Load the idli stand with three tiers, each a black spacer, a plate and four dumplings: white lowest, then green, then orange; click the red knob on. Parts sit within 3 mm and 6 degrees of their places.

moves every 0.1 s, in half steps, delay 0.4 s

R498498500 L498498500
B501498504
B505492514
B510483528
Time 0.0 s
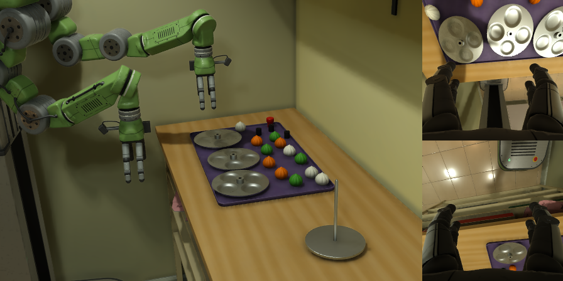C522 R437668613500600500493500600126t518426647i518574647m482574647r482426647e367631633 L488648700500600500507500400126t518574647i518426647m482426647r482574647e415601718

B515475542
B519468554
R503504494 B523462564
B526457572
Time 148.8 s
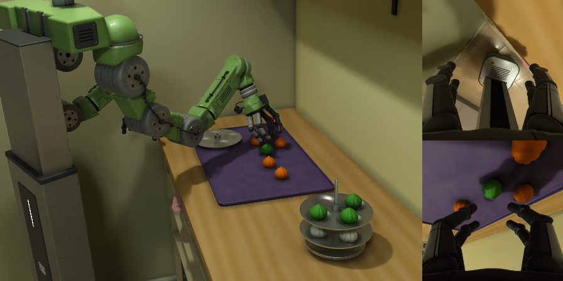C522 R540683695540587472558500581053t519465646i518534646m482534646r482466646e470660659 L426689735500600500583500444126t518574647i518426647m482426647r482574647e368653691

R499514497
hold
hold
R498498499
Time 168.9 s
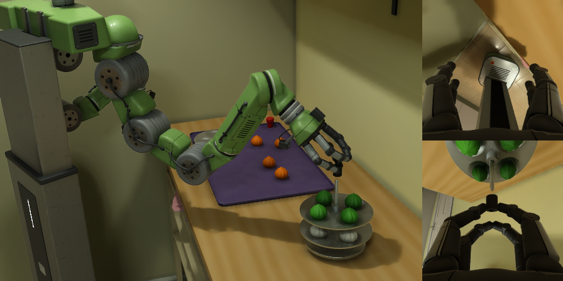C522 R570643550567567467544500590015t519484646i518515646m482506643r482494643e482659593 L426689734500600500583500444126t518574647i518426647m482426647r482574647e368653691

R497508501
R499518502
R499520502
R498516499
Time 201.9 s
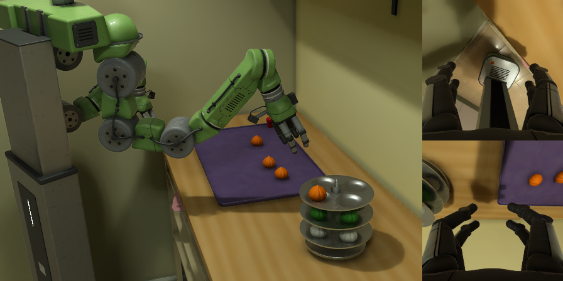C522 R550654613537593509476501597053t518466647i518534646m482534646r482466647e470647612 L426689735500600500583500444126t518574647i518426647m482426647r482574647e368654691

R482518615
R482518615
R480520614
R480518614
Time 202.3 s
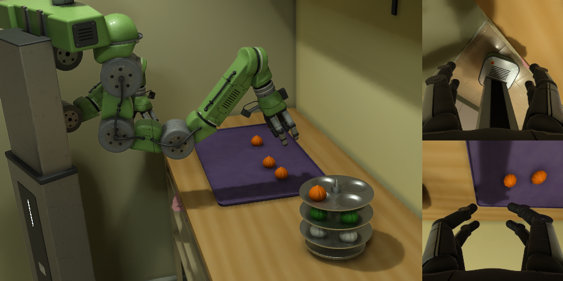C522 R546659636537593509476501597053t518466647i518534646m482534646r482466647e467652621 L426689735500600500583500444126t518574647i518426647m482426647r482574647e368654691

R482518615
R482518613
R481518612
R481518612
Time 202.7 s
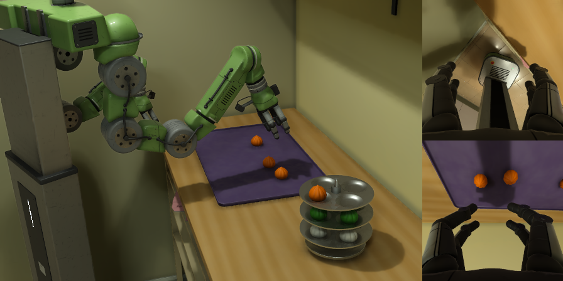C522 R542663660537593509476500597053t518466647i518534646m482534646r482466647e467655630 L426689735500600500583500444126t518574647i518426647m482426647r482574647e368654691

R481520612
R482524613
R481528611
R484536601
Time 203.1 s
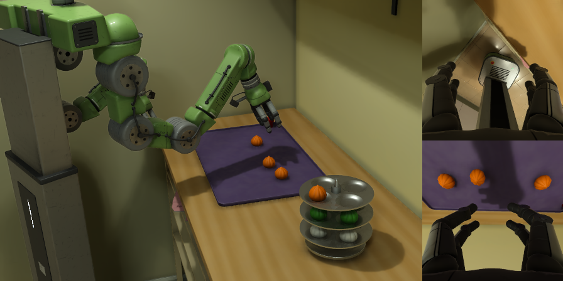C522 R539667684536593509476501597053t518466647i518534646m482534646r482466647e468657641 L426689735500600500583500444126t518574647i518426647m482426647r482574647e368654691

R486544586
R492544556
R494538526
R497522505
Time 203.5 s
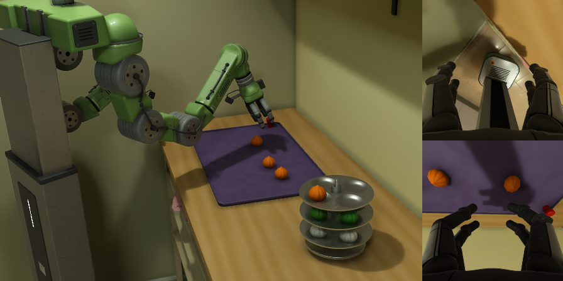C522 R535673708536593508476501597053t518466647i518534646m482534646r482466647e469657653 L426689735500600500583500444126t518574647i518426647m482426647r482574647e368654691

hold
hold
R501500498
hold
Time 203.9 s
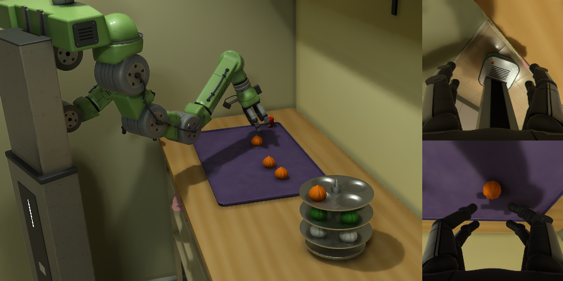C522 R534681718536593509476501597053t518466647i518534646m482534646r482466647e468658659 L426689735500600500583500444126t518574647i518426647m482426647r482574647e368654691

hold
hold
hold
R500498496
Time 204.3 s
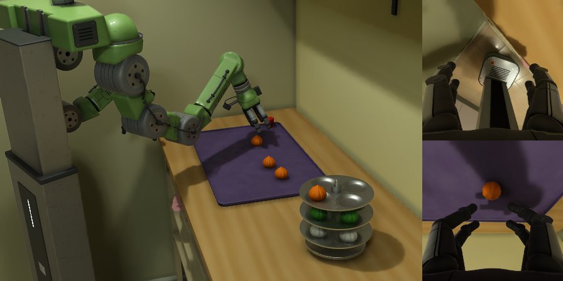C522 R534682718537593509476500597053t518466647i518534646m482534646r482466647e468658659 L425689735500600500583500444126t518574647i518426647m482426647r482574647e368654691

hold
R500498496
hold
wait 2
R498514499
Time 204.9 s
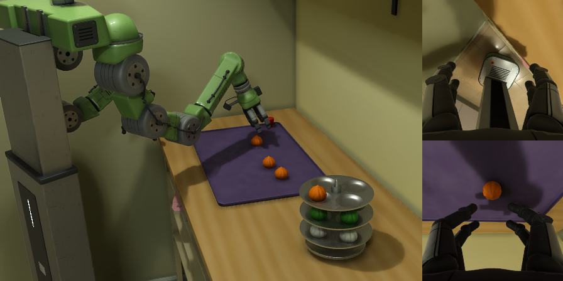C522 R534682718537593509476500597053t518466647i518534646m482534646r482466647e468659659 L426689735500600500583500444126t518574647i518426647m482426647r482574647e368654691

R498530499
R498546499
R498550499
R499544497
R499530497
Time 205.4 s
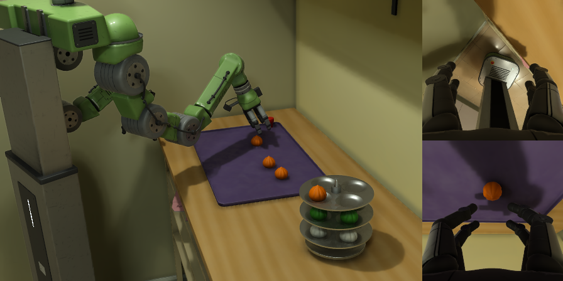C522 R534684718537593509476500597053t518466647i518534646m482534646r482466647e468659659 L426689735500600500583500444126t518574647i518426647m482426647r482574647e368654691

R499514497
hold
hold
Rr500501500
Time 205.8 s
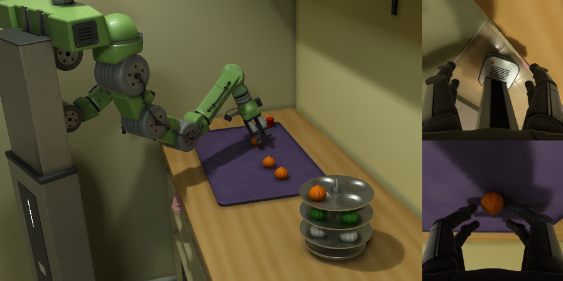C522 R534693718536593509476500597053t518466647i518534646m482534646r482466647e466662657 L426689735500600500583500444126t518574647i518426647m482426647r482574647e368654691

R498500499t500504499i500495499m500495499r500506499
Rt500502500i500498500m500498500r500502500
Rt500507500i500493500m500493500r500507500
Rt500509501i500491501m500496501r500504501
Rt500504500i500496500r500505500
Ri500501500m500496500r500505500
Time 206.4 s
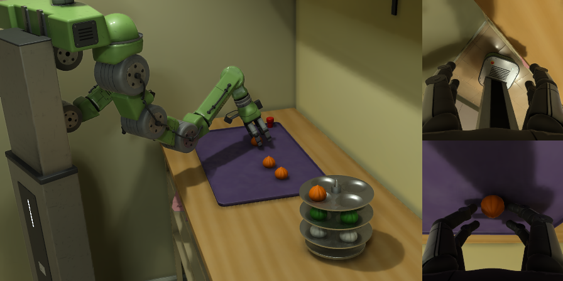C522 R534694718537593509476500597051t518466646i518534646m482533646r482467646e466663656 L426689735500600500583500444126t518574647i518426647m482426647r482574647e368654691

Rt500499499m500495500r500505500
Rt500504499i500496499m500498499r500503499
Rt500505499i500493499m500497499r500503499
R499496497
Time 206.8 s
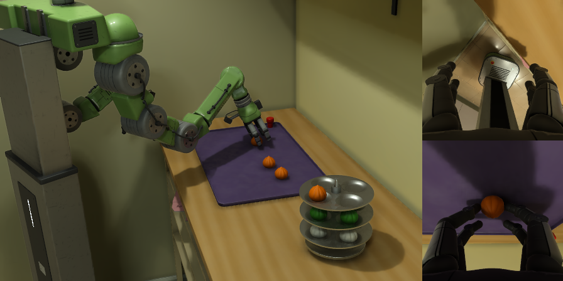C522 R534694718537593509476500597039t518473647i518528647m482528646r482472647e466663656 L426689735500600500583500444126t518574647i518426647m482426647r482574647e368654691

R499480497
R500462496
R503438484t500504499
R508424468
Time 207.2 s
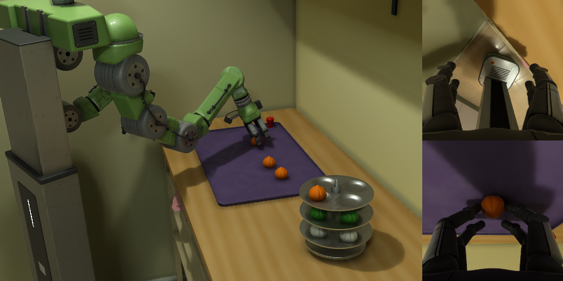C522 R534694718537593509476500597038t518473646i518528646m482524646r482477646e466663656 L426689735500600500583500444126t518574647i518426647m482426647r482574647e368654691

R515424445
R522434424500502500500
R529448405
R531456395499504502500
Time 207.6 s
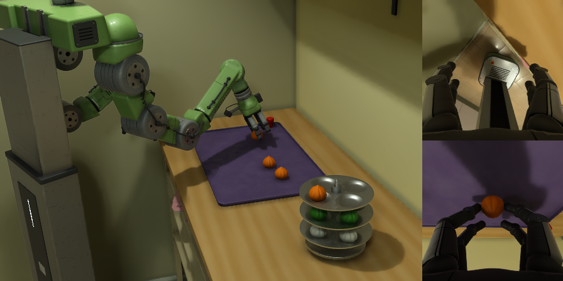C522 R535685716537593509476500597037t518474646i518527646m482523645r482478646e467661657 L426689735500600500583500444126t518574647i518426647m482426647r482574647e368654691

R532466389497504501500
R533470387498506499500
R534474385
R534474385500504500500
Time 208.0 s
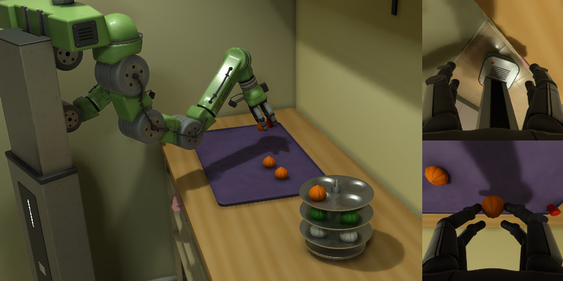C522 R540673700537592510476499597037t518474646i518527646m482523645r482478646e470659652 L426689735500600500583500444126t518574647i518426647m482426647r482574647e368654691

R533474387499504502500
R532474389497504501500
R532474389498504499500
R532474389498504499500
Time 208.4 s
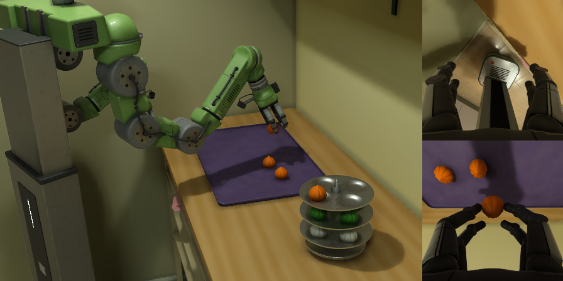C522 R547667677537592508479499598036t518474646i518527646m482523645r482478646e472658642 L426689735500600500583500444126t518574647i518426647m482426647r482574647e368654691

R532472389500506500500
R532472389
R532472389498504499500
R532472389498504499500
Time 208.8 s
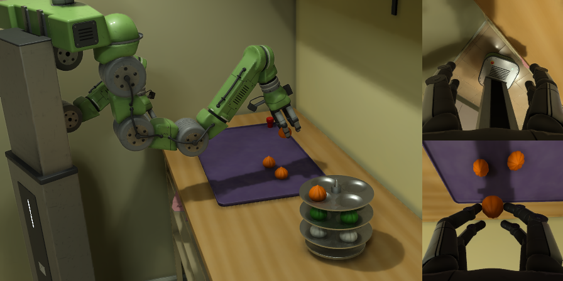C522 R554662654537593508481499598036t518474646i518527646m482523645r482478646e475655632 L426689735500600500583500444126t518574647i518426647m482426647r482574647e368654691

R530474388498506499500
R530472388
R531472391498504499500
R532472389500504500500
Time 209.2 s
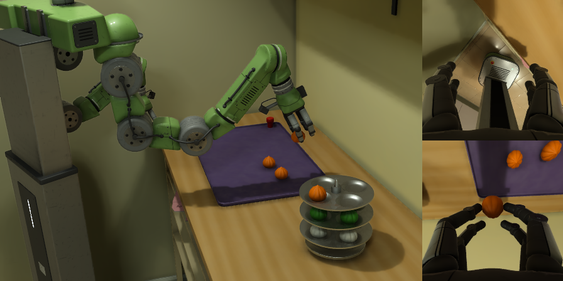C522 R561657632537593506484500599036t518475646i518527646m482523645r482478646e480651623 L426689735500600500583500444126t518574647i518426647m482426647r482574647e368654691

R529474390500504500500
R529472390499504497500
R529472390499504497500
R529472390498506499500
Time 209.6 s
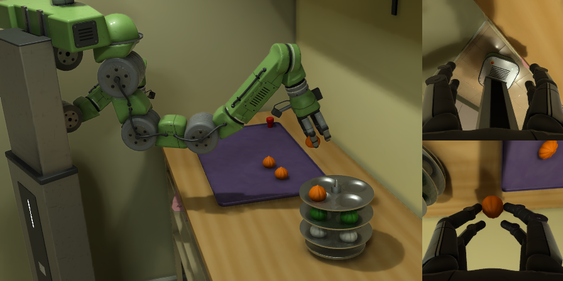C522 R568652609537593505487500599036t518475646i518527646m482523645r482478646e486645613 L426689734500600500583500444126t518574647i518426647m482426647r482574647e368654691

R531474391
R530478393499504497500
R529488395499504497500
R524500405
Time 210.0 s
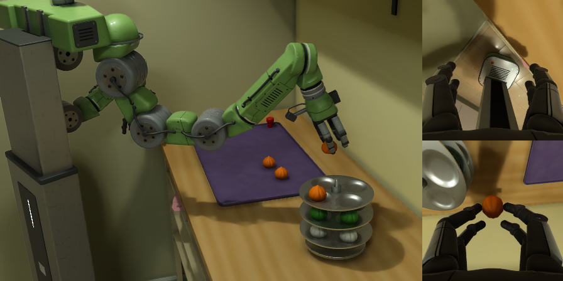C522 R575647586537593505490499599036t518475646i518527646m482523645r482478646e493638601 L426689734500600500583500444126t518574647i518426647m482426647r482574647e368654691

R517514435i500495499m500499500r500501500
R509522467
R502518492
hold
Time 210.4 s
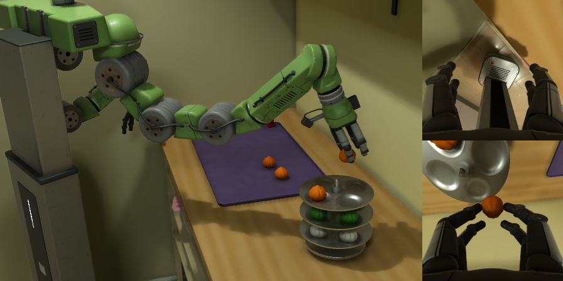C522 R581644563537593503492499600036t518475646i518527646m482523645r482478646e499629589 L426689734500600500583500444126t518574647i518426647m482426647r482574647e368654691

R496498503
hold
Re486478507
Re486478507
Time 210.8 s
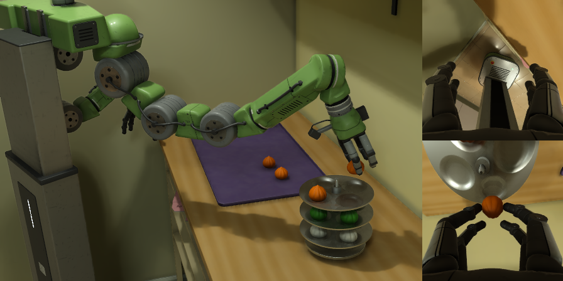C522 R583648557537593503492500600035t518475646i518526646m482522645r482479646e500628584 L426689734500600500583500444126t518574647i518426647m482426647r482574647e368654691

hold
hold
R496512500
R496526500
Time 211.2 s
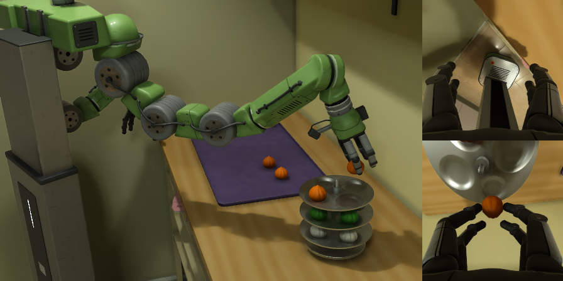C522 R583647557537593503493500600035t518475646i518526646m482522645r482479646e500628584 L426689734500600500583500444126t518574647i518426647m482426647r482574647e368654691

R496538500
R496538500
R496534500
R497522501t500503500i500496499r500501500
R497508501t500501500i500499500r500501500
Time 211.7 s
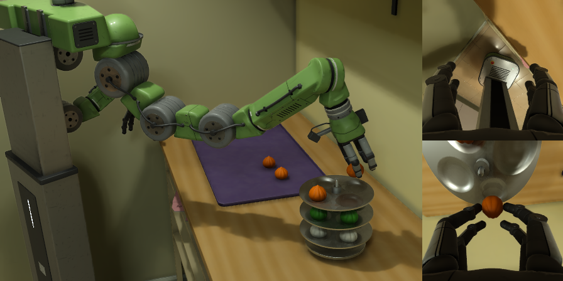C522 R583650557537593503492500600035t518475646i518526646m482522645r482479646e499630585 L426689735500600500583500444126t518574647i518426647m482426647r482574647e368654691

Rt500499500i500501500m500501500r500499500
Rt500498500i500502500m500502500r500498500
Rt500498500i500502500m500503500r500497500
Rt500496500i500504500m500506500r500492500
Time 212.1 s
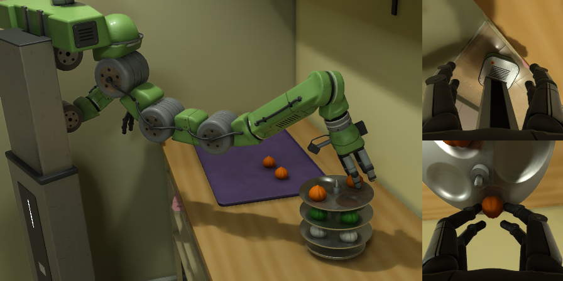C522 R583657557537593503492500600035t518475646i518526646m482522645r482479646e498634585 L426689734500600500583500444126t518574647i518426647m482426647r482574647e368654691

Rt500496500i500504500m500507501r500491501
Rt500496500m500506501
Rm500504501
Rr500498500
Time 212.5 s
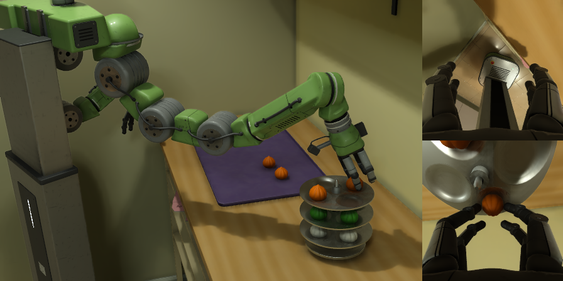C522 R583658557537593503492500600039t518473646i518528646m482524645r482478646e498634585 L426689734500600500583500444126t518574647i518426647m482426647r482574647e368654691

hold
Rm500501500r500499500
hold
hold
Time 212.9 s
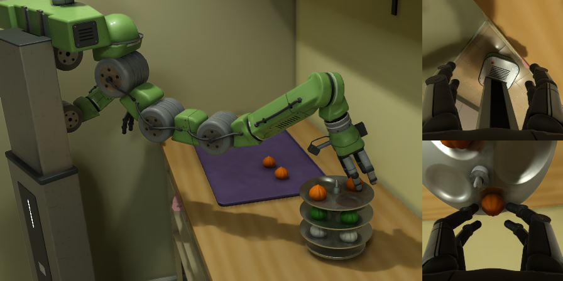C522 R583658557537593503493500600047t518468646i518531646m482531647r482469646e498634585 L426689734500600500583500444126t518574647i518426647m482426647r482574647e368654691

hold
hold
R495498502
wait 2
R497496501
hold
R497494501
R496480500
R494464504t500497500i500503500m500503500r500497500
R487448523
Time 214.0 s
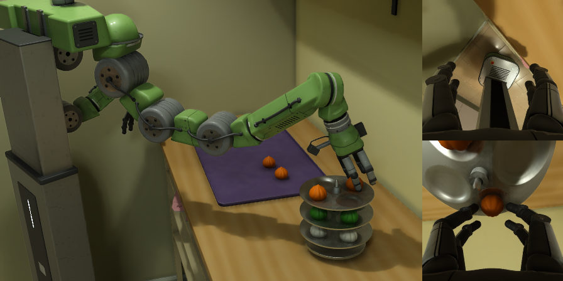C522 R583658557537593503492500600047t518468646i518531646m482532647r482469646e498635585 L426689734500600500583500444126t518574647i518426647m482426647r482574647e368654691

R480446548
R471462577
R463486598
R459510607
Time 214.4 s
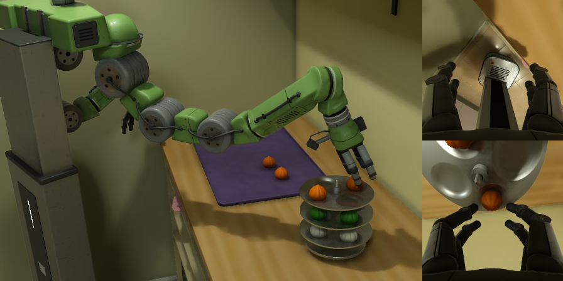C522 R583653557538593503493500600050t518467646i518533646m482533647r482468646e498633585 L426689734500600500583500444126t518574647i518426647m482426647r482574647e368654691

R458520608
R455528609
R455528609
R458528608
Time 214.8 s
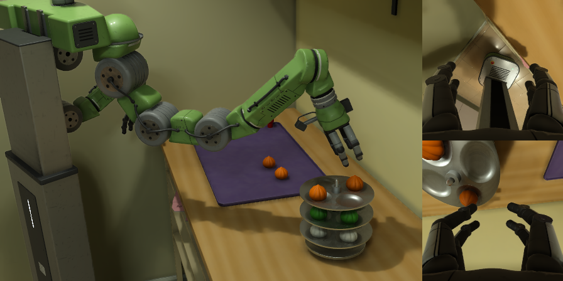C522 R577647573538592502493500600052t518465646i518534646m482534646r482466646e496634592 L426689735500600500583500444126t518574647i518426647m482426647r482574647e368654691

R458528608
R458530608
R458528608
R458528608
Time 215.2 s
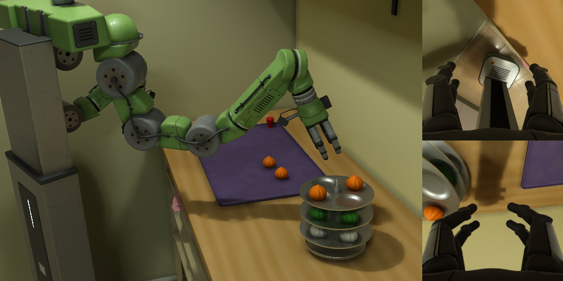C522 R568653595538592502493500600053t518465646i518534646m482534646r482466646e488644605 L426689734500600500583500444126t518574647i518426647m482426647r482574647e368654691

R456528608
R456528608
R459526607
R459528607
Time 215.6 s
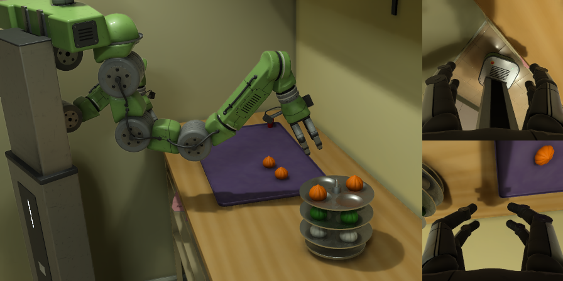C522 R560659618538592502493501600053t518465646i518534646m482534646r482466646e480651615 L426689735500600500583500444126t518574647i518426647m482426647r482574647e368654691

R459530607
R460532605
R460536600
R464546591
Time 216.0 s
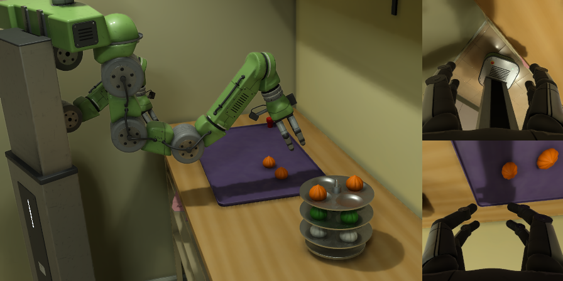C522 R552664640538592502493501600053t518465646i518534646m482534646r482466646e473657625 L426689735500600500583500444126t518574647i518426647m482426647r482574647e368654691

R470550579
R478548552
R488538525
R495522506
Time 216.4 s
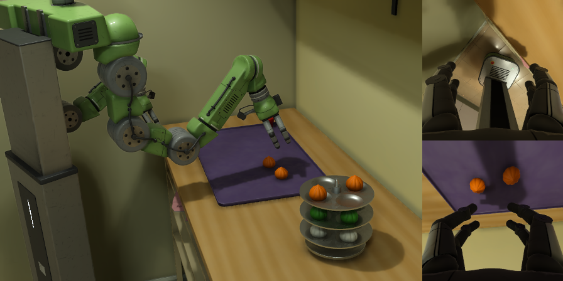C522 R544672661538593502493501600053t518465646i518534646m482534646r482466646e468662633 L426689735500600500583500444126t518574647i518426647m482426647r482574647e368654691

hold
hold
hold
hold
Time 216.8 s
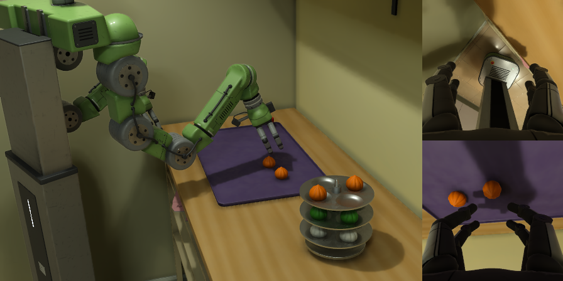C522 R541681671538593502493500600053t518465646i518534646m482534646r482466646e464667636 L426689735500600500583500444126t518574647i518426647m482426647r482574647e368654691

hold
R501500498
hold
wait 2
R498514499
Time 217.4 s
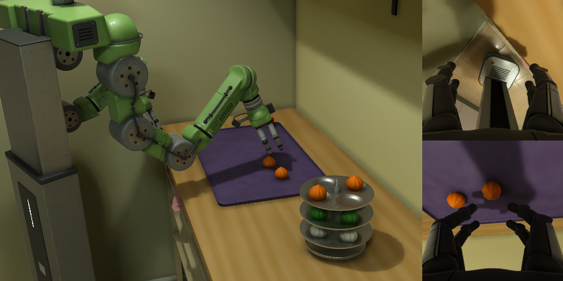C522 R541682671538593503493500600053t518465646i518534646m482534646r482466646e464668636 L426689735500600500583500444126t518574647i518426647m482426647r482574647e368654691

R499530497
R497546496
R498548499
R498542499
R498528499
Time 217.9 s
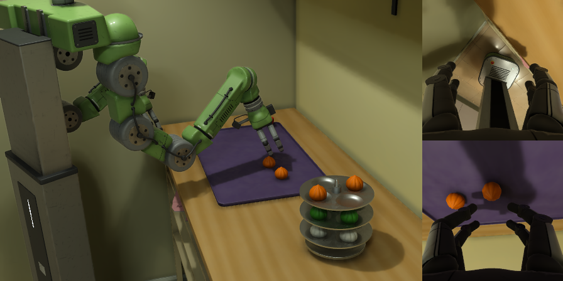C522 R541684671537593503493500600053t518465646i518534646m482534646r482466646e464669636 L426689735500600500583500444126t518574647i518426647m482426647r482574647e368654691

R496514498
R498504499
hold
hold
